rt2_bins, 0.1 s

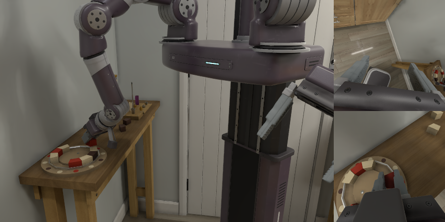R 334 -373 67, 20 -73 -65, -97 -26 0, 24. L 271 375 283, 55 -21 -81, 20 -91 37, 94. Base. Camera 637 569 463, -55 -78 -30, -82 57 -1

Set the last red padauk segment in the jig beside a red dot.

0 129 128 123 128 128 128 254 128 128 128 128 128 128 0 128 128 128
